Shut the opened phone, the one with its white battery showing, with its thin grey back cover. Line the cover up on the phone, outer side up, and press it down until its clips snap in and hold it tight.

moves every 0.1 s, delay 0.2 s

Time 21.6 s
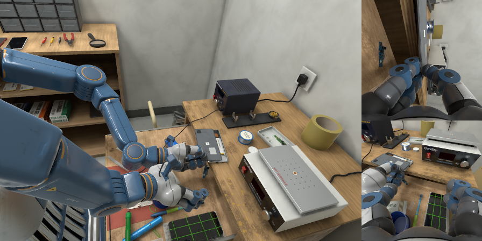C542 R515621327579542544548500412086t500445616i515553617m484553617e449528280 L529638361597517517517402503000t500513616i515491619m485492620e430603408

Lt500506500i500490500m500492498
Lt500509500i500491500m500485501
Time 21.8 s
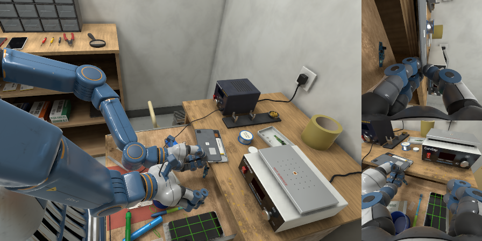C542 R515621327579542544548500412086t500445616i515553617m484553617e449528280 L529639361597517517517402503000t500514616i515490617m485491617e430603408

Lt500507500m500490500
Lt500504500m500494501
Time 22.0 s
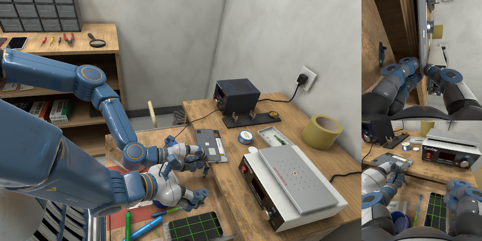C542 R515621327579542544548500412086t500445616i515553617m484553617e449528280 L529639361597518517517402503009t500517616i515485618m485486617e430603408

hold
hold
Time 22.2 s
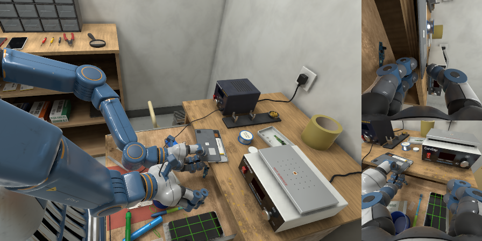C542 R515621327579542544548500412086t500445616i515553617m484553617e449528280 L529639361597518517517402503017t500521616i515482617m485481617e430603408

Li500499500
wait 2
L489499498
L478499497t500503500i500497500m500498500
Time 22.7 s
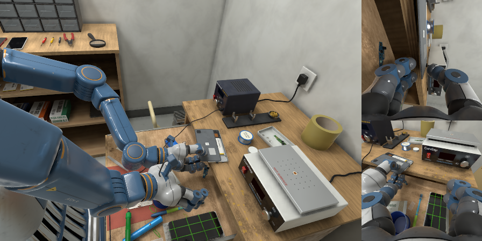C542 R515621327579542544548500412086t500445616i515553617m484553617e449528280 L529639361597518517517402503018t500521616i515481617m485480618e430603408

L474497503500501500500t500508500i500491500m500492500
L476494511500502501500t500514500i500486500m500486500
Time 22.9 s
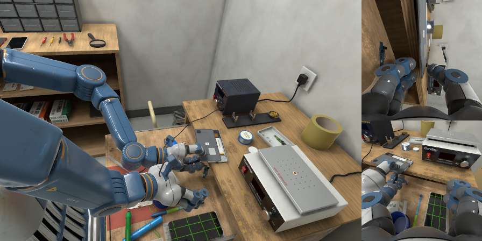C542 R515621327579542544548500412086t500445616i515553617m484553617e449528280 L527638360597518517517402503018t500521616i515481617m485480618e430603409

L478490524500503502500t500514500i500486500m500486500
R500499502 L480486536500504503500t500510500
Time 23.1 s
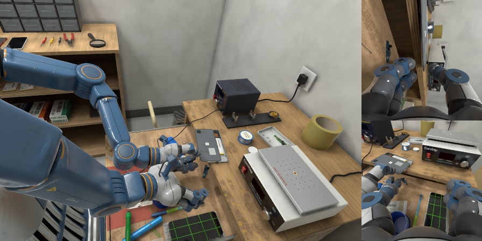C542 R515621327579542544548500412086t500445616i515553617m484553617e449528280 L521638360597518517518402503022t500523616i515479617m485479618e428603413

R500500510500502500500 L480484541500505503500
R502501521500505500500e505500524 L480483543500505503500
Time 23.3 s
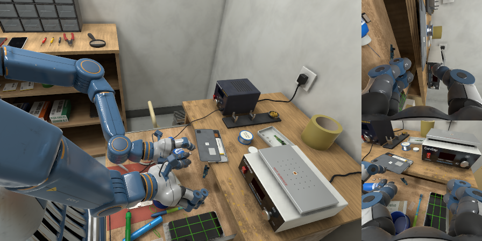C542 R515621327579542544548500412086t500445616i515553617m484553617e449528280 L516636365597519515519402502039t500532616i515471617m485470618e425601420

R504501531500508500500 L480483544500505503500
R504501540500511500500 L481483544500506503500
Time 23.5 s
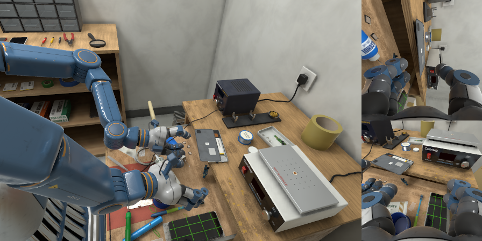C542 R515621329580542543547500412086t500445616i515553617m484553617e449528282 L511632374597522511521402502048t500536616i515466617m485466618e420596431

R504502542500512500500 L481484543500506503500
R504502543500511500500 L480484542499505504500
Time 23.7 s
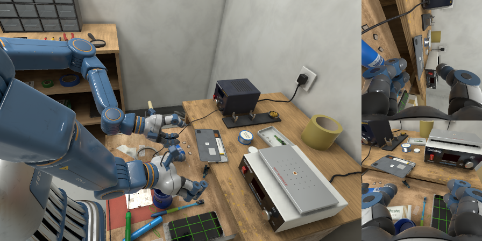C542 R517622338583542536540500408086t500445616i515553617m484553617e451529294 L506628386597524506524403501050t500537616i515465617m485465618e409587445

R504501543500511500500 L480483542499505504500
R504501543499511500500 L481483543500506503500
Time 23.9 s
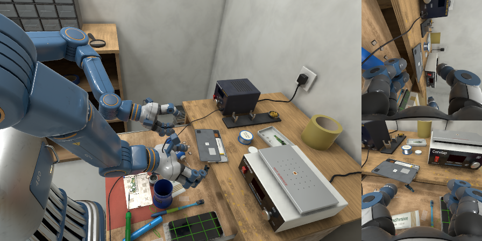C542 R517622345585542531534500406086t500445616i515553617m484553617e452530299 L503625393596526503526403500050t500537616i515465617m485465618e405584448

R504502543499511500500 L481483543500506503500
R504502541500511500500 L481484541500505503500
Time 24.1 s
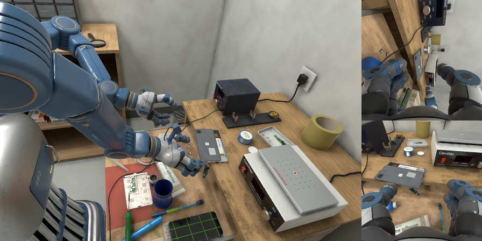C542 R519622355587542524526501403086t500445616i515553617m484553617e452532309 L498622403596529499529404499050t500537616i515465617m485465618e396577455

R503501534500509500500 L484487534500504503500
R502500525500507500500 L488490525500503502500
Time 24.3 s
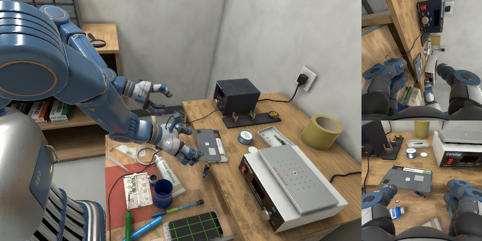C542 R520623364589542516518500402086t500445616i515553617m484553617e451535319 L494618412595531495531405498050t500537616i515465617m485465618e386570459

R501500513 L494494513
hold
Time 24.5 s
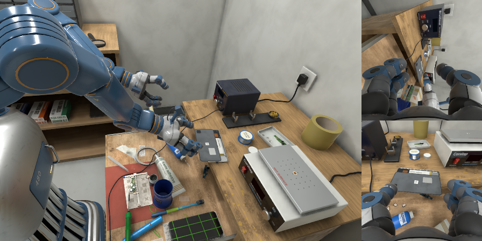C542 R520623374590543508509500400086t500445616i515553617m484553617e449539329 L489614422594534491534406497050t500537616i515465617m485465618e376563462

L500499500
hold
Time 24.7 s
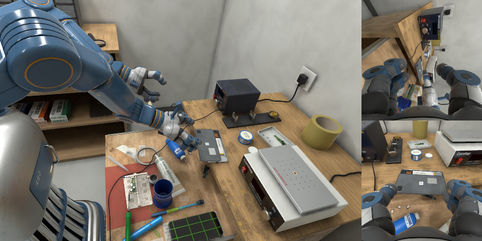C542 R521624376590543506507500400086t500445616i515553617m484553617e449540330 L488614424593534491534406497050t500537616i515465617m485465618e376562462

hold
hold
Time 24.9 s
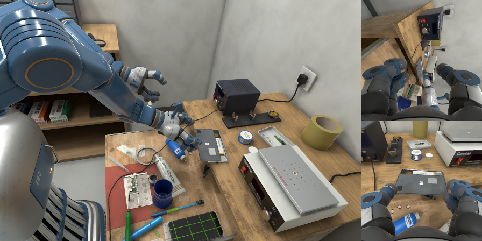C542 R521624376590543507507500400086t500445616i515553617m484553617e449540330 L488614424593534491534406496050t500537616i515465617m485465618e375562462

R498512501495499494500
R496523502491497490500
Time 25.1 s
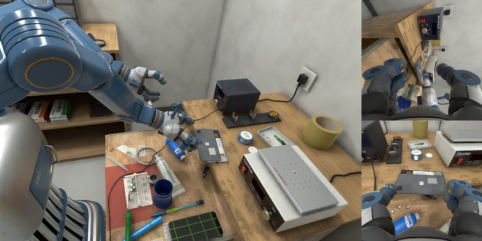C542 R521623376590543507507500400086t500445616i515553617m484553617e449540330 L488614424593534491534406497050t500537616i515465617m485465618e375562462

R499524503492496491500
R503518501494497494500
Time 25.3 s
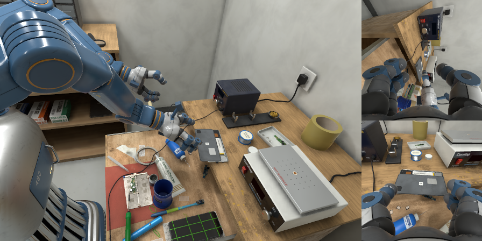C542 R520625376592539506508497400086t500445616i515553617m485553617e449542332 L488613424593534491534406496050t500537616i515465617m485465618e375562462

R506512501497499497500
R508507501
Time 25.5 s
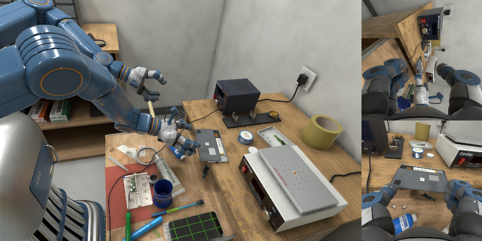C542 R520632376594533506511488401086t500445616i515553617m485553617e450550336 L488614424593534491534406497050t500537616i515465617m485465618e375562462

R508504500
R507501499
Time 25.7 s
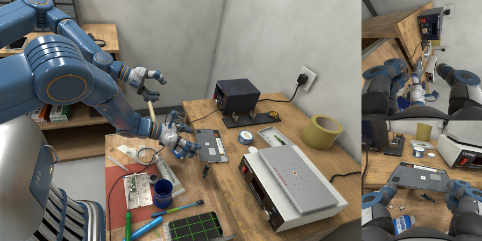C542 R522634377595531506511486402086t500445616i515553617m485553617e450553337 L488614424593534491534406497050t500537616i515465617m485465618e375562462

R507500499
R507500499
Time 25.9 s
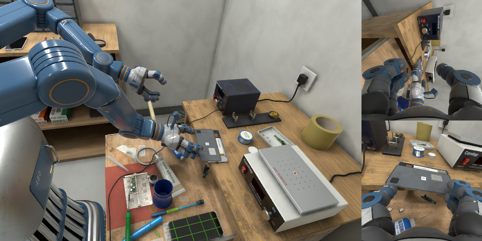C542 R524635377595531506511486402086t500445616i515553617m485553617e450554337 L488614424593534491534406497050t500537616i515465617m485465618e375562462

R507500499
R507499499
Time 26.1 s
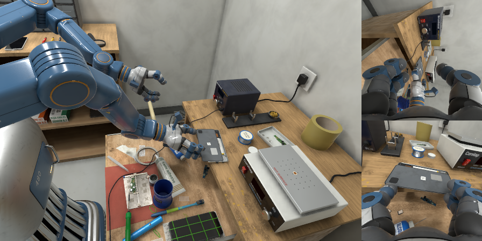C542 R525635377595531506511487402086t500445616i515553617m485553617e451555336 L488614424593534491534406497050t500537616i515465617m485465618e375562462

R507499500
R506500500
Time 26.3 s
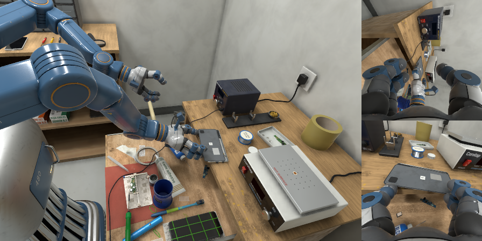C542 R527635376595531506511487401086t500445616i515553617m485553617e451555336 L488614424593534491534406497050t500537616i515465617m485465618e375562462

R506500500
R505500500
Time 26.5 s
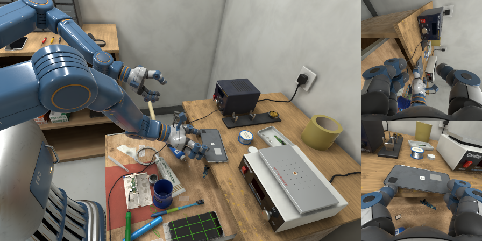C542 R529635376595531506511487402086t500445616i515553617m485553617e451556336 L488614424593534491534406497050t500537616i515465617m485465618e375563462

hold
hold
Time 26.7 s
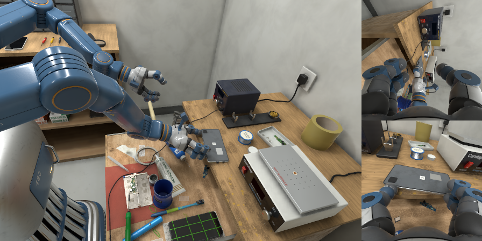C542 R530635377595531506511487402086t500445616i515553617m485553617e451556336 L488614424593534491534406497050t500537616i515465617m485465618e375563462

hold
hold
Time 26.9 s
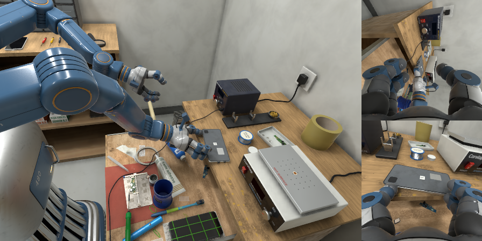C542 R530635376595531506511487401086t500445616i515553617m485553617e451556336 L488614424593534491534406497050t500537616i515465617m485465618e375563462

hold
R497494500
R496487499
R503481495498499501500
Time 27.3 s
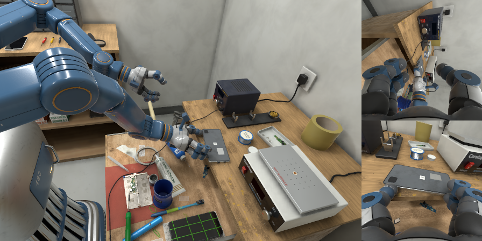C542 R530635376595531506511487402086t500445616i515553617m485553617e451556336 L488614424593534491534406497050t500537616i515465617m485465618e375563462

R513479489496499503500
R523483481494498505500
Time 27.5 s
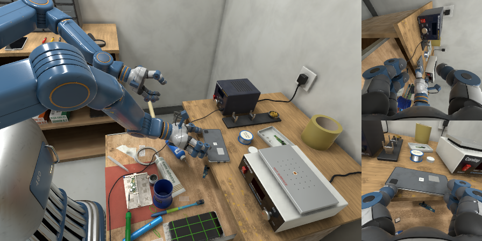C542 R530630376595532507512485402086t500445616i515553617m485553617e451552334 L488614424593534491534406497050t500537616i515465617m485465618e375563462

R530489475492497507500
R526497477493497506500
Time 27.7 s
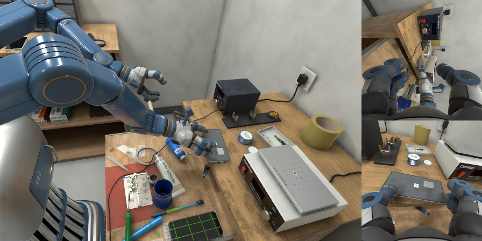C542 R535627372593535506514482403086t500445616i515553617m485553617e452548331 L488614424593534491534406497050t500537616i515465617m485465618e375563462

R517502485496498504500
R508508492498499502500
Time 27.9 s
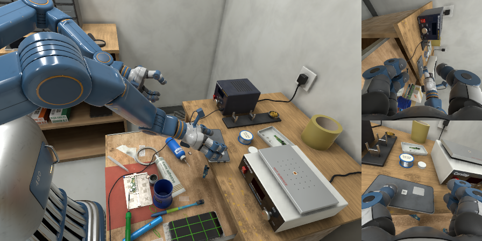C542 R541626366591540506517477404086t500445616i515553617m485553617e453547328 L488614424593534491534406497050t500537616i515465617m485465618e375563462

R502511498
R499512499
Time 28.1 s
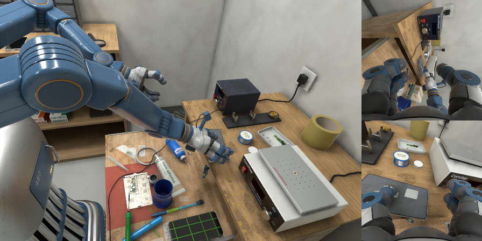C542 R544627365591542506518475405086t500445616i515553617m485553617e454549327 L488614424593534491534406497050t500537616i515465617m485465618e375563462

R499509500
R499506500
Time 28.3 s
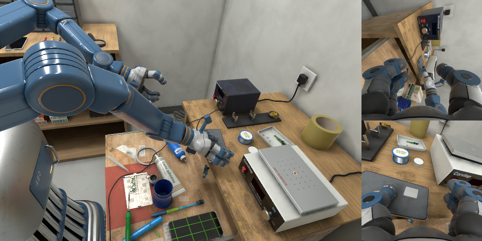C542 R544630364590542506518475405086t500445616i515553617m485553617e454550327 L488614424593534491534406497050t500537616i515465617m485465618e375563462

R499504500
R499504499499500501500
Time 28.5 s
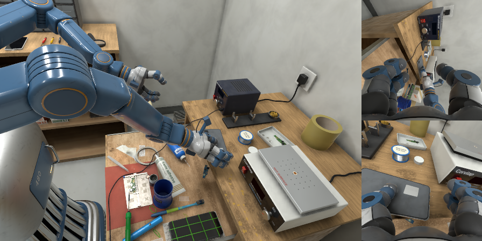C542 R544631364591541506518476405085t500446616i515553617m485553617e454552327 L488613424593534491534406497050t500537616i515465617m485465618e375562462

R499504497
Rt500499500
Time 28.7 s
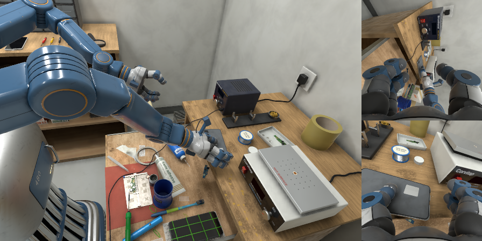C542 R544631364591542506518476405085t500446616i515553617m485553617e454552327 L488613424593534491534406497050t500537616i515465617m485465618e375562462

R499504498
hold
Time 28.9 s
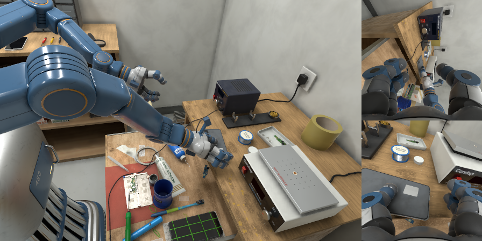C542 R544631364591542506518476405086t500445616i515553617m485553617e455552326 L488614424593534491534406497050t500537616i515465617m485465618e375563462

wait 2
R499507499
R498510499t500501501
R498513499
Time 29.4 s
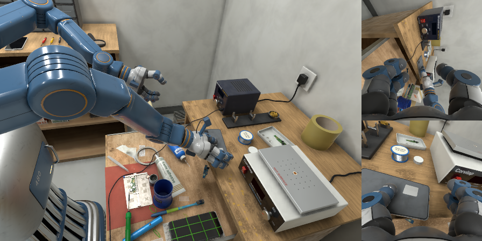C542 R544631364591542507518476404086t500444616i515553617m485553617e455552326 L488613424593534491534406497050t500537616i515465617m485465618e375563462

R498516498
R498518497
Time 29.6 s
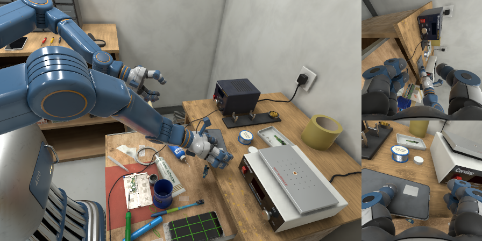C542 R543631364591541507518477404085t500445616i515553617m485553617e455552326 L488613424594534491534406496050t500537616i515465617m485465618e375562462

R498520497t500498500 L502501500
R498520497
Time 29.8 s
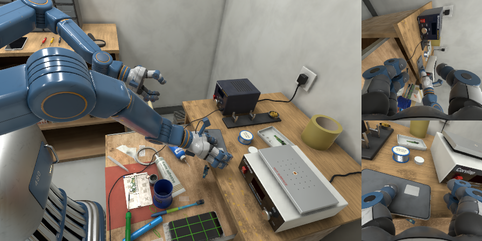C542 R543631364591540508518478404084t500447616i515553617m485553617e455553326 L488613424594534491534406496050t500537616i515465617m485465618e375563462

R498520497t500497500
Rt500496500
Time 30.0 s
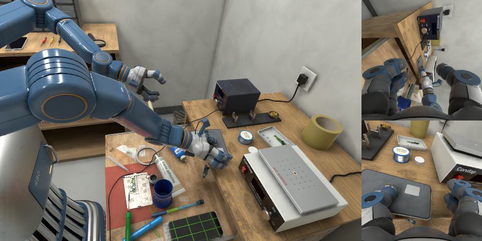C542 R543632364591540508518480404083t500447616i515553617m485553617e455553326 L488613424594534491534406496050t500537616i515465617m485465618e376563462

hold
Rt500495499
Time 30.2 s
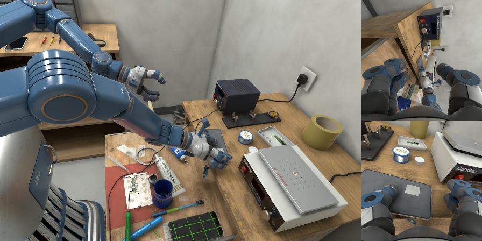C542 R543632364592539509517480404083t500447616i515553617m485553617e455553326 L488613424594534491534406496050t500537616i515465617m485465618e376563462

hold
Rt500494499
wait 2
R498514498t500494500
R498508498
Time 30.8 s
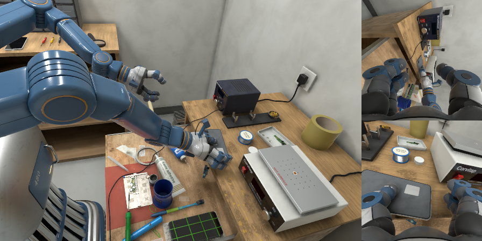C542 R543632364592539508517480403085t500446616i515553617m485553617e455553326 L488613424594534491534406496050t500537616i515465617m485465618e376563462

R499503499
R499498500
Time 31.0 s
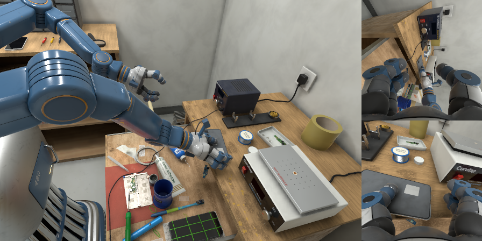C542 R543632364591540508517480404085t500446616i515553617m485553617e455553326 L488613424594534491534406496050t500537616i515465617m485465618e376563462

R499490501
R497482502
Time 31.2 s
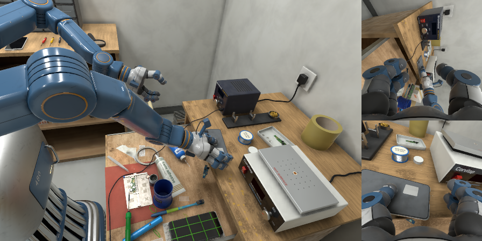C542 R544631364591541507518478404087t500444616i515553617m485553617e455552326 L488613424593534491534406496050t500537616i515465617m485465618e376563462

R490479503501501500500t500502500e492479503
R481482505504502500500t500504500
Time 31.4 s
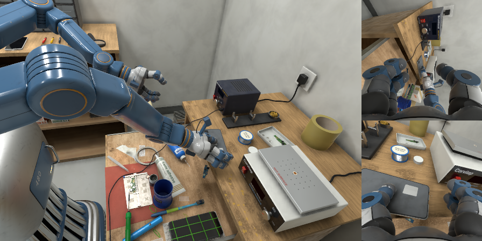C542 R543629364590542506518476405090t500441616i515553617m485553617e454548326 L488614424593534491534406497050t500537616i515465617m485465618e376562462

R471485509507504500500
R462488512509505501500
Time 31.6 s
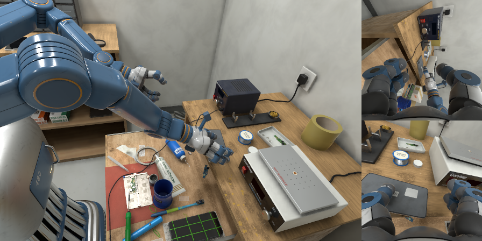C542 R542625364590542506518477404090t500441616i515553617m485553617e453546326 L488613424593534491534406497050t500537616i515465617m485465618e376562462

R458489514510505501500
R459490513511505500500
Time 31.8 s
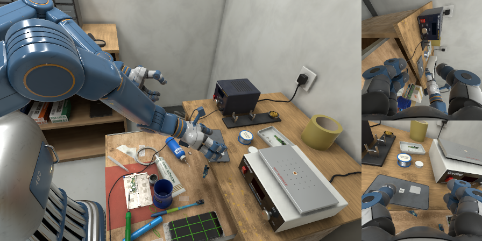C542 R533621367590542506514484402087t500444616i515553617m485553617e450538327 L488614424593534491534406497050t500537616i515465617m485465618e376563462

R465492511509504500500
R474495508506503501500
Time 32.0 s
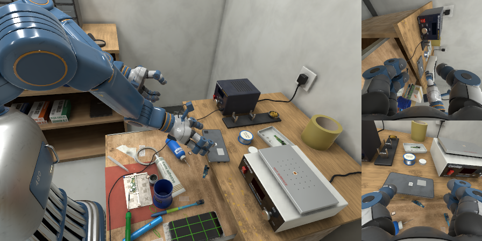C542 R524619370590542506511492401086t500445616i515553617m485553617e447534327 L488614424593534491534406497050t500537616i515465617m485465618e376563462

R486497504504502500500
hold
